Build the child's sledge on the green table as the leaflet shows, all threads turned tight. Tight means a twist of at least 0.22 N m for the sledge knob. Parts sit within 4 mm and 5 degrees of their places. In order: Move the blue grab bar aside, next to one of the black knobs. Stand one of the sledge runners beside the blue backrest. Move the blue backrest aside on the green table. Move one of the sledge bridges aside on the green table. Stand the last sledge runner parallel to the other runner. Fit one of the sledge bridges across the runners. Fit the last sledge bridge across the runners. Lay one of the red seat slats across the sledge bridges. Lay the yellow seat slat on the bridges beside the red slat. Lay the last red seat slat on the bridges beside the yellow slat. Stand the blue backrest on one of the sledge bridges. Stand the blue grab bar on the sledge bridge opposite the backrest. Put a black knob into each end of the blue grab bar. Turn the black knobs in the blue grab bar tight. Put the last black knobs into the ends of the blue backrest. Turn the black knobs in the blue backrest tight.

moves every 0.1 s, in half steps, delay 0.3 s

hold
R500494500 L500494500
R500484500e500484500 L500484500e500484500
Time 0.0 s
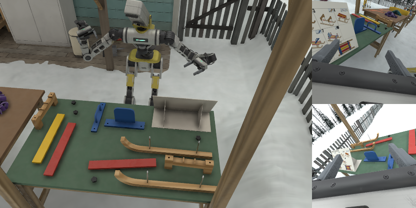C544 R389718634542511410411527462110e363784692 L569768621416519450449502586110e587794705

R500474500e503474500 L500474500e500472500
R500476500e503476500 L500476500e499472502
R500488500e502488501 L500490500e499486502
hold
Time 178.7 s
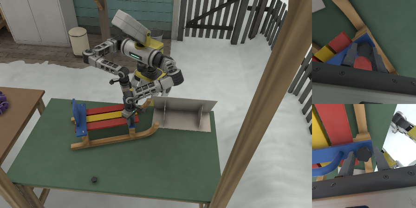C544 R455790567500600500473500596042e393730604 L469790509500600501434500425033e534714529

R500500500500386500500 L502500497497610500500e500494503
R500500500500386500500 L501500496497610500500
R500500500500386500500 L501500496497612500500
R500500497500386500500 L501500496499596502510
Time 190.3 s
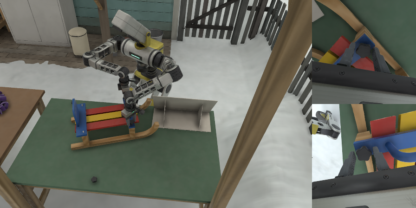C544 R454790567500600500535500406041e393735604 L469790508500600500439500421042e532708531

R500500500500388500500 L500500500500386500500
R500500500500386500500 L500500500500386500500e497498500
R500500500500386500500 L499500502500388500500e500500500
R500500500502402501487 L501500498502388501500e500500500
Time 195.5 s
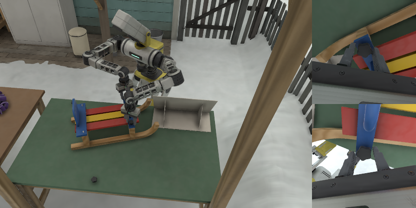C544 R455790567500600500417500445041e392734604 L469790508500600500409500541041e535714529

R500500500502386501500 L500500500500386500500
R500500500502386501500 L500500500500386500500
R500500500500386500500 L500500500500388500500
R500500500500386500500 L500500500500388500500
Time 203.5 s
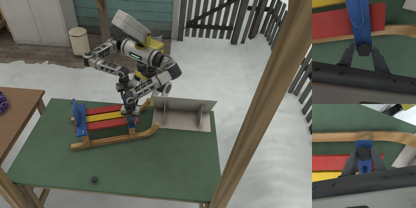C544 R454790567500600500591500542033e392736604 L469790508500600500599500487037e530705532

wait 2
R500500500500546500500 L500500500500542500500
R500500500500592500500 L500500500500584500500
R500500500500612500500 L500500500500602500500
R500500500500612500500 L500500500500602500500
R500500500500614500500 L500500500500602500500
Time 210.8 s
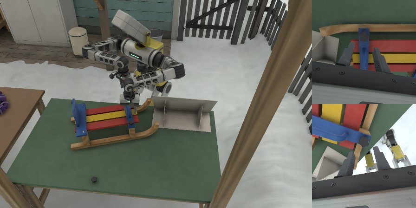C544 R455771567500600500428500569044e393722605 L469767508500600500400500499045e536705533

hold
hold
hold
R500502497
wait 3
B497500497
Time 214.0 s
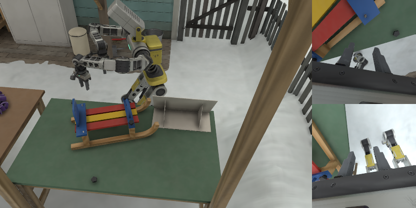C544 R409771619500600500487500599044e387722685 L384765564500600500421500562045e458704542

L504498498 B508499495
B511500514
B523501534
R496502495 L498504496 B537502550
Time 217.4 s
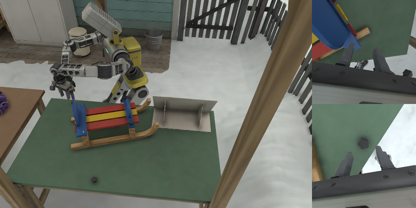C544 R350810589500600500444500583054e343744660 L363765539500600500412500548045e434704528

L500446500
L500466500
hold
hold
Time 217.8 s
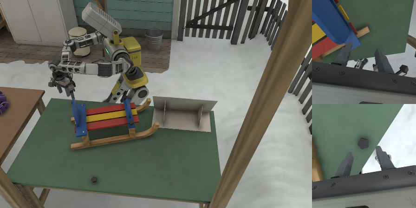C544 R350810589500600500444500583054e343744660 L363757539500600500412500548055e434701529

hold
hold
L500500500
L501498498
L502496491499498502500
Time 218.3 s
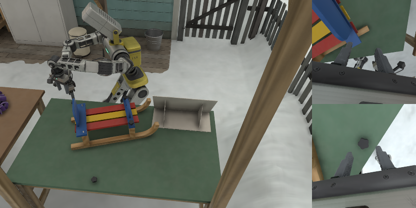C544 R350810589500600500444500583054e343744660 L363753539500600500412500548055e434700530

L503492482496496502500
L506486472495496504500
L509480462492494507500e520490500
L513476452491492508500e529486501
L516472445488490509500e532486501
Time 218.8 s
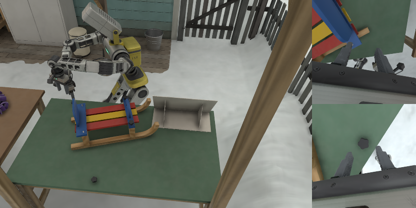C544 R350810589500600500444500583054e343744660 L363752536499600498411500546055e435700530

L520468435487488508500e534486501
L526464427486486509500e539486501
L535460422484486511500e546488502
L543456415484486511500e552492501
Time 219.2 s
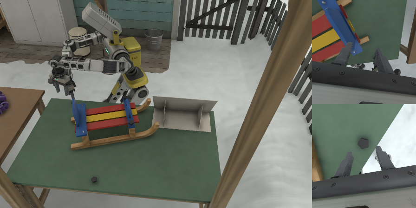C544 R350810589500600500444500583054e343744660 L366746525493599491409498541055e441698530

L551454411486484512500e553492502
L559454407485482514500e558494503
L567456406483480513500e560500502
L577458405483480513500e560504502
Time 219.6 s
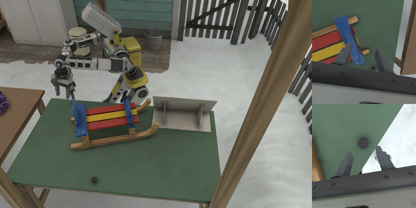C544 R350810589500600500444500583054e343744660 L374737508487597480405494532055e450695530

L586464407484480511500e563508502
L593470407486480512500e563514502
L599478409487478510500e562520504
L603488414490480510500e559526501
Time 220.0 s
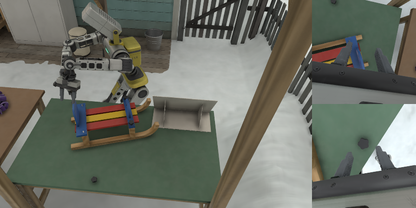C544 R350810589500600500444500583054e343744660 L386729491482593468403488520055e463695530

L604496420491480508500e557534500
L603508424491482508500e553536499
L599522429492484507500e549540501
L594532437495486506500e542546496
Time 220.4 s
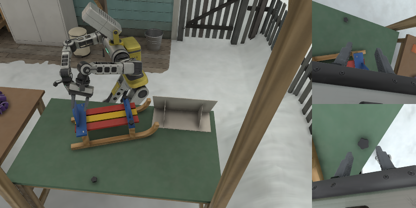C544 R350810589500600500444500583054e343744660 L410724469479588457402480506055e476699531

L584540443496486505500e533550492
L574548447498490503500
L562556454499492502500
L548560458e513550492
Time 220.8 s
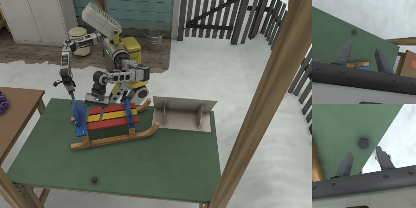C544 R350810589500600500444500583054e343744660 L430729455480585451403474496055e487709530

L535560463498498499500e507550490
L521560465498500496500e496552485
L510556470498502496500e492546487
L497552473498504496500e486540485
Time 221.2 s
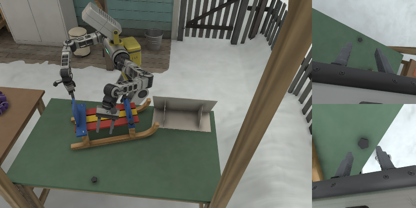C544 R350810589500600500444500583054e343744660 L442741445480584449404473492055e491719529

L488546476496506495500e483536485
L477538478495508494500e477530483
L471530479493510492500e475524484
L467520478493510492500e471520486
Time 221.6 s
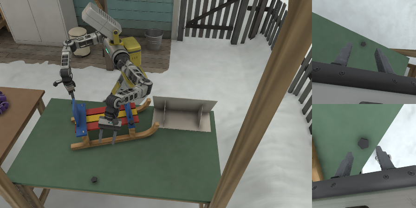C544 R350810589500600500444500583054e343744660 L443753439481584448403475494055e490729526

L464512481492510491500
L463504483490510493500
L462496484490510493500e471508489
L463490483489510492500
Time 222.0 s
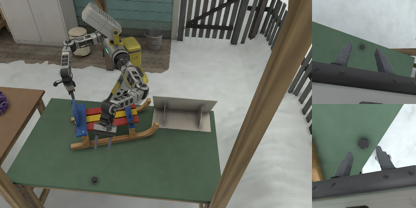C544 R350810589500600500444500583054e343744660 L438758435482582446402479501055e484735523

L465486484489510492500
L468482486489510492500
L471478489489508492500
L473474490489506492500
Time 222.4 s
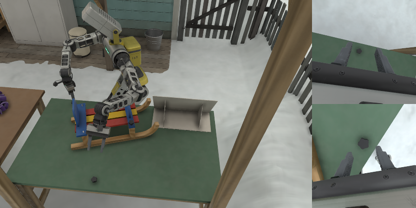C544 R350810589500600500444500583054e343744660 L429758431483579441402487511055e478737520

L477476491489506492500
L482476491490506493500
L486478492492504494500
L486482495492502497500
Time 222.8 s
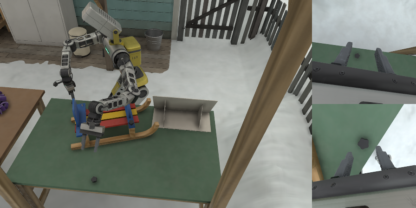C544 R350810589500600500444500583054e343744660 L423753428484575436402494518055e471739518

L491486496494502498500
L492488497497502498500
hold
L498496499498500499500
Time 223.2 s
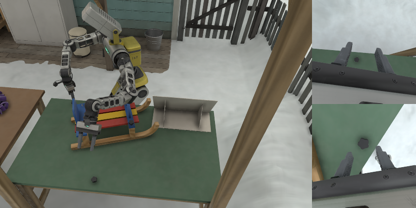C544 R350810589500600500444500583054e343744660 L420749427485572432402499520055e467739518

hold
L500500500
hold
L500502500
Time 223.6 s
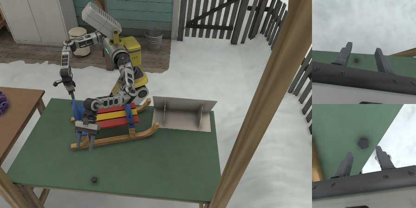C544 R350810589500600500444500583054e343744660 L419747426485571431402500521055e466739517

L500518500
L500542500
L500568500
L500586500
L500594500
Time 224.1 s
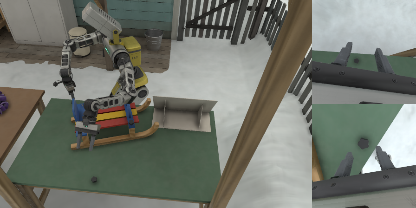C544 R350810589500600500444500583054e343744660 L419750427485571431402500521055e467739517

L500594500
L500594500
L500594500
L500594500
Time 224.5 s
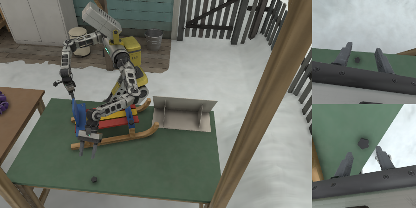C544 R350810589500600500444500583054e343744660 L419768426485571431402500521055e473741519

L500594500
L500596500
L500594500
L499582502
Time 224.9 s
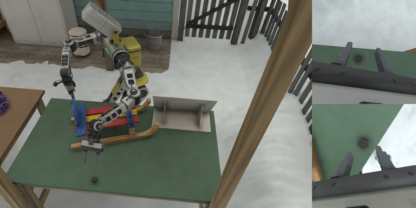C544 R350810589500600500444500583054e343744660 L419786426485571431402500521055e474744519

L500564500
L500538500
hold
hold
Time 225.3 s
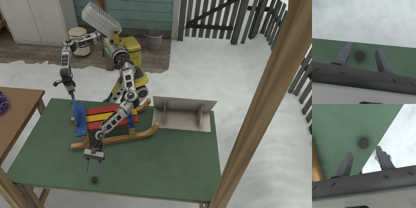C544 R350810589500600500444500583054e343744660 L419805426485571431402500521055e471749519

hold
L500500500
hold
R500508500 L500508500
R501526498 L500524500
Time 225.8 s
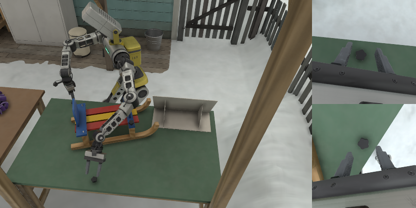C544 R350810589500600500444500583054e343744660 L419810426485571431402500521055e470752519

R501542498 L500542500
R503552500 L499554502
R501552498 L500552500
R500546500 L500546500
R500534500 L500536500
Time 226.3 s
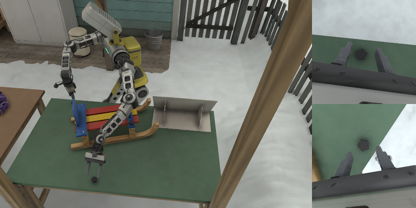C544 R351815588500600500444500583054e343746659 L419815426485571431402500521055e468754520

R500524500 L500524500
R500514500 L500514500
R500506500
hold
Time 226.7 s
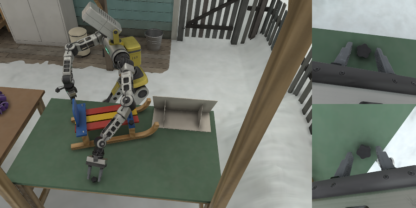C544 R351824588500600500444500583054e345751658 L419824426485571431402500521055e464759520

R500500500500500500460 L500500500500500500460
R500500500500500500460 L500500500500500500460
R500500500500500500460 L500500500500500500463
R500500500500500500490
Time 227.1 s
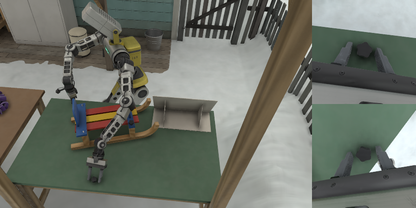C544 R351826588500600500444500583054e345752658 L419826427485571431402500521055e463760521

R500500500500500500490
R500500500500500500490
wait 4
R500490500 L500488500
R500476500 L500472500
R500452500 L500442500
R500434500 L500418500
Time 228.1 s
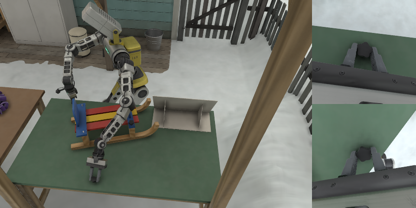C544 R351826588500600500444500583033e345752658 L419826427485571431402500521032e463760521

R500414500 L502400501
R500404500 L500394500
R500398500 L500408500
R500402500 L500434500
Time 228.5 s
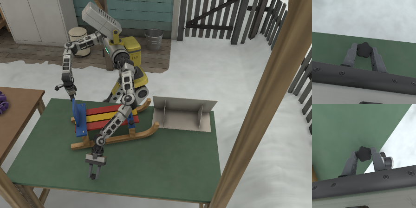C544 R351819588500600500444500583033e344748659 L419818426485571431402500521032e468754520

R500420500 L500466500
R500444500
R500470500
L498500499
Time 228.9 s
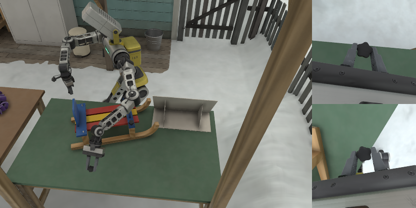C544 R351796588500600499444500583033e342737660 L419796427485571431402500521032e473747519

hold
hold
B500500501
B500500510
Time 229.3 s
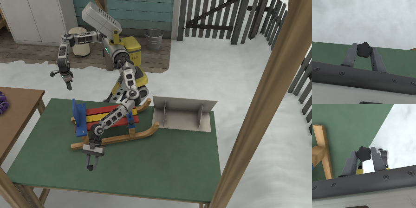C544 R351788588500600500444500583033e342733660 L419795427485571431402500521032e473746519

B501500527
L506500499 B502500545
R501500498 B503500557
R501500498 B503500562
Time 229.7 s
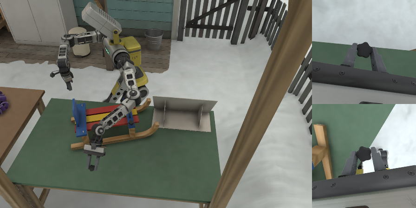C544 R352789587500600500442500582033e342733659 L423795426487571431402500519032e474746520

B503500559
B502500549
B501500533
B500500515
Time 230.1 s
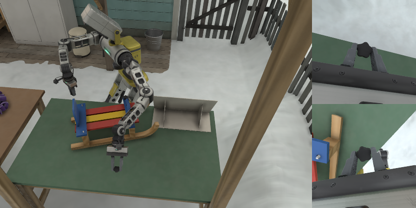C544 R361789573500600500431500573033e341733643 L455795425496571429400500505032e493746525

R498500503 L496500499
hold
hold
hold
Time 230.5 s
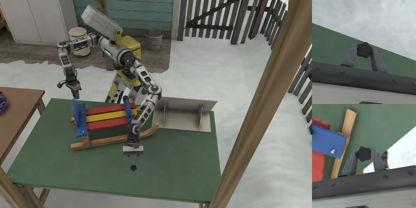C544 R369789565500600500424500565033e341733632 L478795427504571430400500495032e505746531

R510496517500492500500 L494498511502494507500
R520494537500484500500 L486496522505490514500
R528488553500474500500 L479492535506484522500
R534486558500468500500 L477492541507478528500
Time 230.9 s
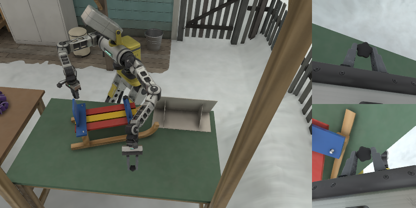C544 R368789565500600500424500565033e341733632 L477795427504571430400500494032e504746531

R534484548500464500500 L474492545509476529500
R530486530503462500500 L474492545509476529500
R524484501503462500500 L474492545510476530500
R520484473500462500500 L474492545511474528500
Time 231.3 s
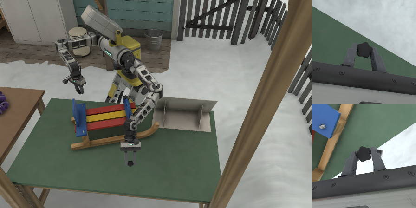C544 R375786576500600499412500548033e337732637 L472794435501574433403483481032e508743532

R514484443500464500500 L474490545511474528500
R511486421500466500500 L475490544511474528500
R510486406500468500500 L476492542511474528500
R510488403500470500500 L476492542511474526500
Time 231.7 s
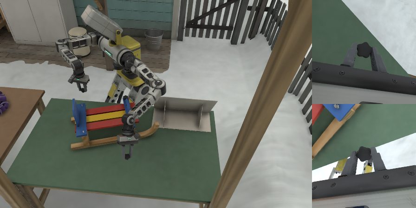C544 R379783575500600500402500522033e338730636 L467792444497579439414466462032e512738535

R506490418499476502500 L478492543511474526500
R504492438497482500500 L476490542513474527500
R501496466 L476490542514472525500
L475490541514472525500
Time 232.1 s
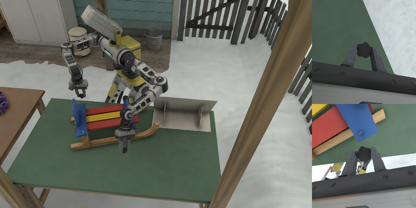C544 R381780555501600501400501499033e351729623 L462790454492582444431455443032e514734537

L476490539514472525500
R500500500 L477490538515472523500
L477490538515472523500
L478490536513472522500
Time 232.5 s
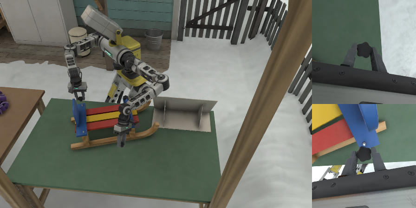C544 R382779549500600500400500493033e359729618 L457788463487586450454450427032e516731539

L479490535515472521500
L478490533516472522500
L478490533516472522500
L478490533517470520500
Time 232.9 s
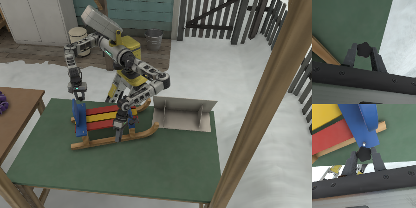C544 R382779549500600500400500493033e359729618 L453786470483588455476452416032e517729540

L477490531517470520500
L477492531519470519500
L479490529517470517500
L477490528517472517500
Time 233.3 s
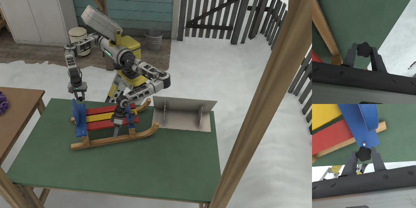C544 R382779549500600500400500493033e359729618 L447783478478590462505462407032e518729541

L478490526519472519500
L477490525519470519500
L478490523520470517500
L479490522521470515500
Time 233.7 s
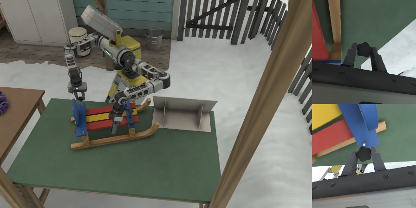C544 R382779549500600500400500493033e359729618 L443782483474591468526475407032e518729541

L480490520519470514500
L479488519519470514500
L477488518521470515500
L475490517522470514500
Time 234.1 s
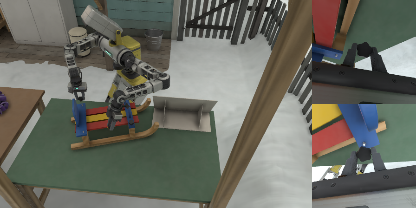C544 R382779549500600500400500493033e359729618 L438779489468592475551495414032e517730540

L477490515522470514500
L478490513520470513500
L478490513522470511500
L476488512522470511500
